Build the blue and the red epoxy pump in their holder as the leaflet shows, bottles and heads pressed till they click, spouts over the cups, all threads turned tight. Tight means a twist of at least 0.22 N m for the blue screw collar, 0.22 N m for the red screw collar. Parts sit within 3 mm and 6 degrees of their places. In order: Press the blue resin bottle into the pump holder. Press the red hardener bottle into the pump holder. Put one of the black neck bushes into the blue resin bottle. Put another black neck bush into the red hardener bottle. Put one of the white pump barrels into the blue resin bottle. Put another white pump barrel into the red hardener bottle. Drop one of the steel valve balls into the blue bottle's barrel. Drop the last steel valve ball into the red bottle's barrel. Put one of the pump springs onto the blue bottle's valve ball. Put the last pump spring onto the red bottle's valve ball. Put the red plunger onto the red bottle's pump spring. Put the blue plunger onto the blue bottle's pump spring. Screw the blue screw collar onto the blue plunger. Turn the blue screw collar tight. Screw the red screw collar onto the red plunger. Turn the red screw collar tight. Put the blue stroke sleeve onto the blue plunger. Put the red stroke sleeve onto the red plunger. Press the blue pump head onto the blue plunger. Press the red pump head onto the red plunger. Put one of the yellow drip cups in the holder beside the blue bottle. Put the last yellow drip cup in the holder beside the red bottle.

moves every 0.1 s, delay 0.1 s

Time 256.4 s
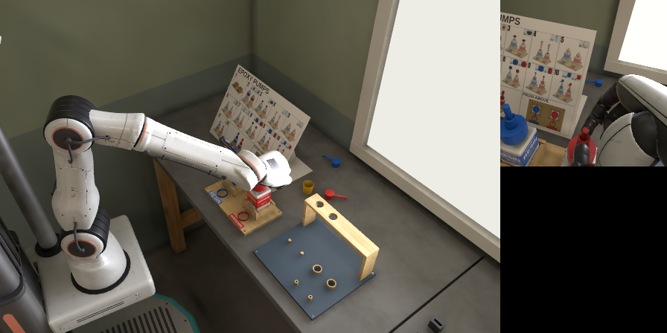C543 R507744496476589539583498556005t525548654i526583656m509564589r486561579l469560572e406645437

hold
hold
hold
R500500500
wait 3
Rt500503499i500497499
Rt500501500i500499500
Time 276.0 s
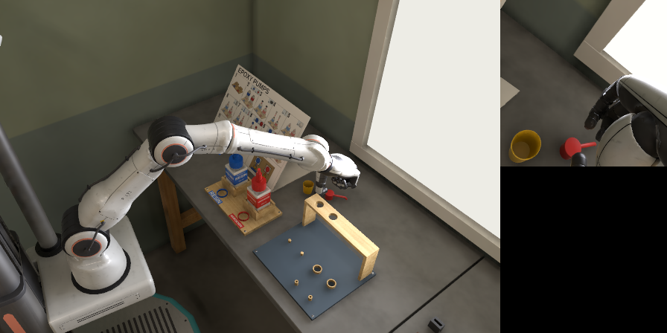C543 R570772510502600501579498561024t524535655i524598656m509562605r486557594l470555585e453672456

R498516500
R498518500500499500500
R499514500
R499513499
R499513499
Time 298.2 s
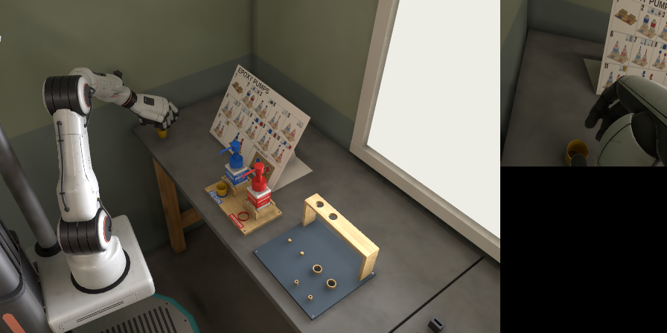C543 R412767598500596528599497512027t523533655i524601657m509562605r486557594l470555585e387656482

R501518500501499500500
R500520500
R500516499
R500513499
R500512499
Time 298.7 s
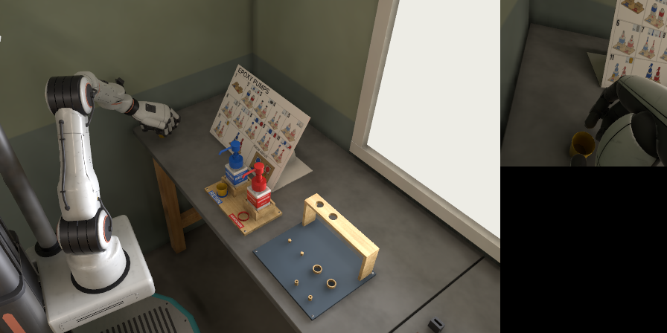C543 R412777599499596529599497513027t523533655i524601657m509562605r486557594l470555585e387659486

R500507499
hold
hold
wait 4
R500498499
hold
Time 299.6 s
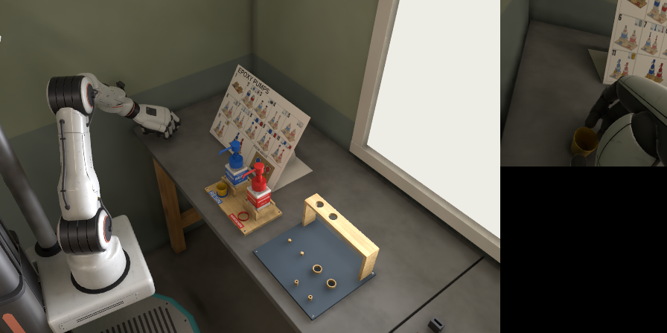C543 R412778599499596529599497513027t523533655i524601657m509562605r486557594l470555585e387660487

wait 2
Rt501507500i501495500
hold
Ri500495500
Ri500495500
Rt500501500i500495500
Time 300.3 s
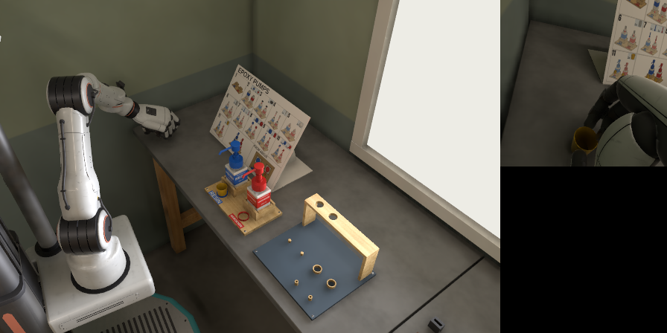C543 R412778599499596529599497513018t524539655i524595657m509562605r486557594l470555585e387660487

Rt499497500i500499500
Rt499499499i500499499m500500499r500500499l500500499
Rt500503498i501497498m500500496r500500496l500500497
Rt500507498i501493498m500499495l501500496
Rm500500495r500500496l501501496
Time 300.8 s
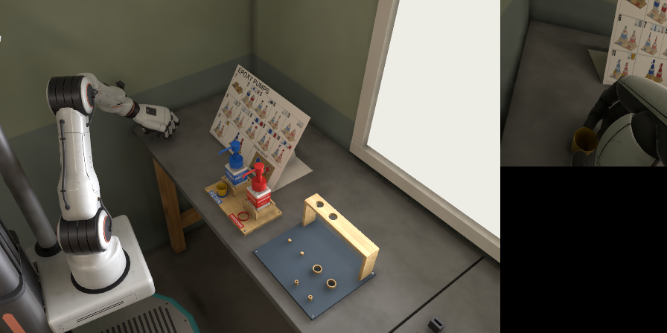C543 R412778599499596529599497513017t524539654i525592656m509562603r486557591l470555583e387660487

R502490498t501505499m500500495r500500496l501501496
R503475494500501500500t501505499i501494498m500500496r499500496l501501496
R510467482500505500500m500500496r499501496
R521472464500509500500m500500496r500501496l500501497
R530483452500512500500
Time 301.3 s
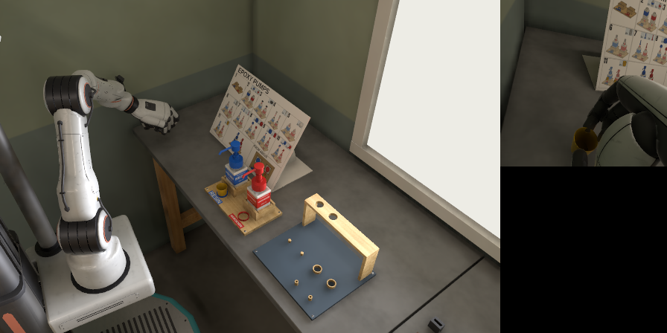C543 R416768593501596529600497508016t524540655i524591656m509562596r486557585l470557577e388654477

R533494447500514500500m500500496r500501496l500501497
R534500445499515500500
R533501445499515500500m500501497r499501497l500501498
R533500445499515500500
R534499445499515500500m500502498r499502499l500501499
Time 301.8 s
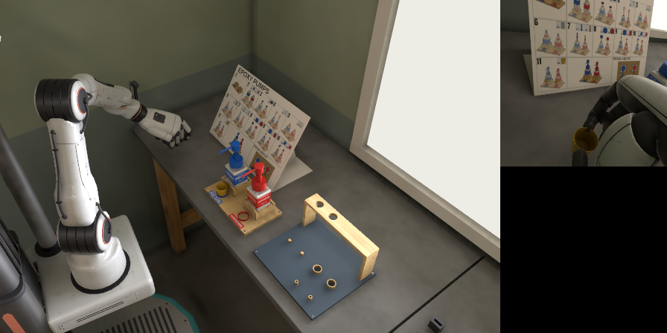C543 R432765568507595529599497485016t524540655i524591656m509562591r486558581l470558574e391648464

R534498445499515500500
R534497445498515500500
R534497444498515499500r500502499
R533496445499515499500
R534495445499515499500
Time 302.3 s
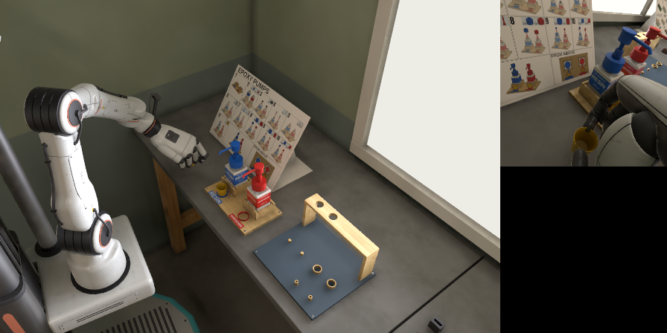C543 R452764535514595526590498457017t524540655i524591656m509564589r486560580l469559573e393644445

R534494446498515499500
R534495446498515499500
R535496447499515499500
R537498447499516499500
R538501448498516499500
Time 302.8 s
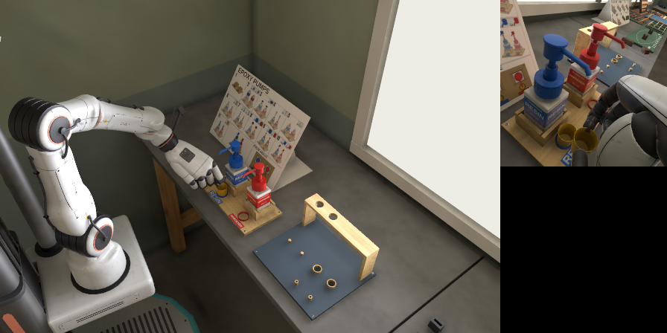C543 R468761509520596522578499437017t524540655i524591656m509564589r486561580l469559573e390643435

R541507453498515499500
R545515459498514499500
R540521473498511499500
R530524491499506498500
R518520501499503498500
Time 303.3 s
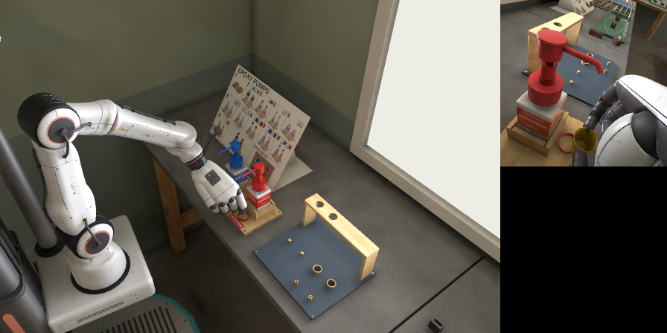C543 R492768486523596516559499419017t524540655i524591656m509564589r486561580l469559573e398644444

R507510502
hold
hold
hold
R500500499500500499500
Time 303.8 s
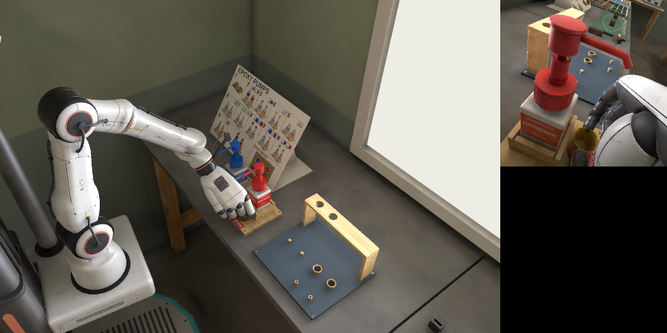C543 R495772487525596515558498418017t524539655i524591656m509564589r486561580l469559573e401645447

R500501499
R500503499
R500505499
R500506499
R500505499
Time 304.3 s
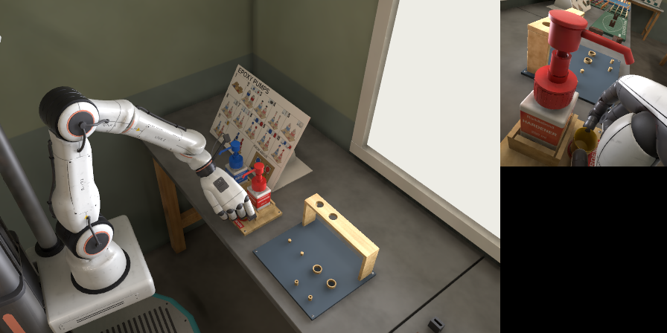C543 R495774487526596515558497419017t524539655i524591656m509564589r486561580l469559573e402645447

R500503499
hold
hold
Rt500505498i501495498
Rt500502499i501498499
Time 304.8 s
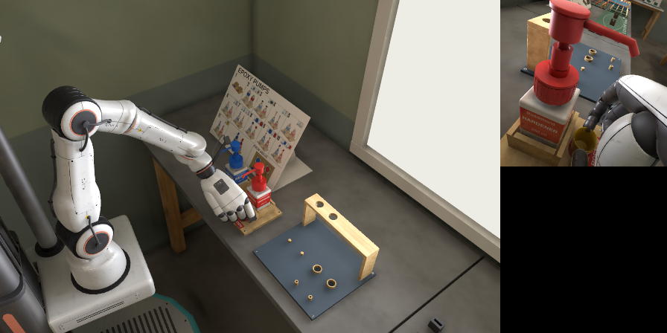C543 R495775486525596515558497419017t524540655i524591656m509564589r486561580l469559573e403645448

Rt500499500i500501500
Rt500499500
Rt500498500i499502500
Rt500498500i500502500
Rt500496501i500504500
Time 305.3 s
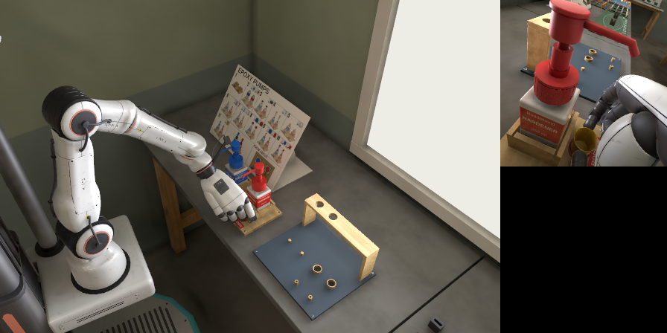C543 R495775486526596515558497419021t524537655i524594656m509564589r486561580l469559573e403645448

Rt499493503i499508502m500498507r500497504l501497503
Rt499494502m500499508r500495506l501497508
Rt499497501i499505501m500500508r500499507l500498505
Rm500500509r500499504l500499503
Rr500500503l500500502
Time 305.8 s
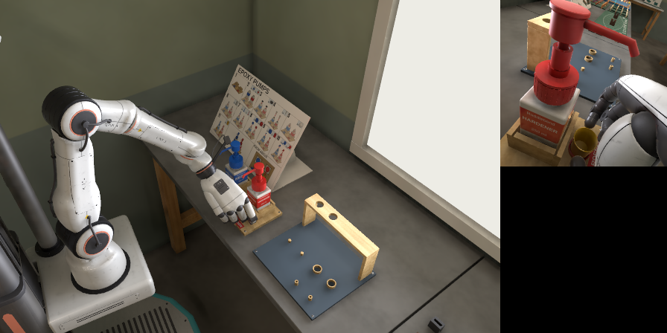C543 R495775486526596515558497419031t523531657i523602658m509563599r486558587l469556579e403645448

Rm500499506r500500503
R495492496r500500503l501500502
R487481491r500500503l501500502
R478470484500504500500r500500503l501500502
R471465479500510500500r500500503l500500503
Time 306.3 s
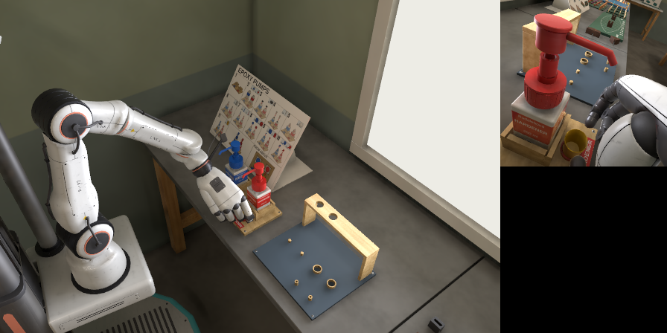C543 R490768483526595514556497417030t523531657i523602658m509562605r486557591l470556582e395644441

R467464477500517501500r500500503
R465467477500523501500
R470473481500520501500l501500501
R477480485499512501500
R487489490499505502500
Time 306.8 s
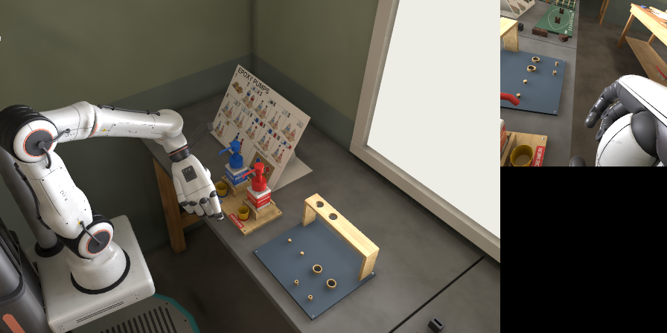C543 R475752472530595507529498404030t523531657i523602658m509562605r486557594l470556584e385644429

R496496496
hold
hold
R500500499500501500500
hold
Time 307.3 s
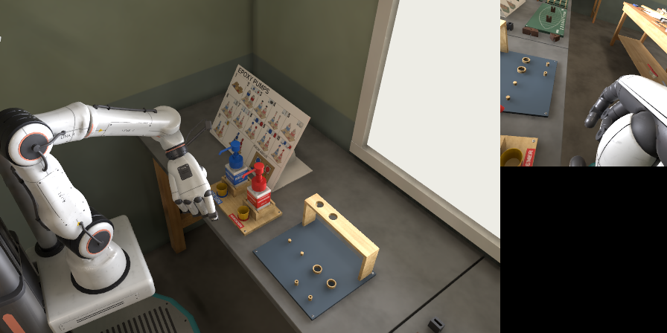C543 R473750471529595505526497404030t523531657i523602658m509562605r486557594l470556585e383644427

hold
R500499500
hold
hold
hold
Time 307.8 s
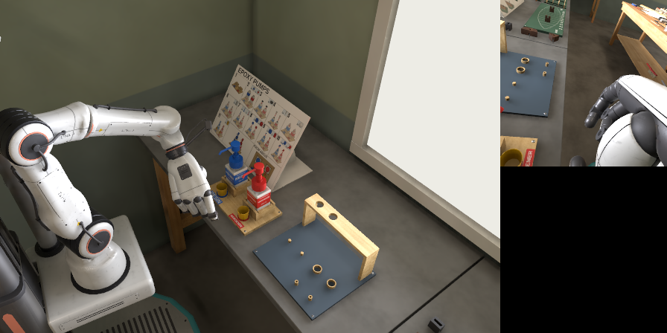C543 R473750471529595505526497403030t523531657i523602658m509562605r486557594l470556585e383644427

hold
hold
hold
hold
hold
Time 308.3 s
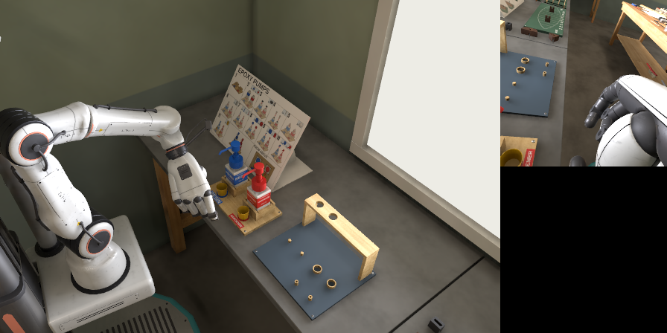C543 R473750471529595505526497403030t523531657i523602658m509562605r486557594l470556585e383644427

done
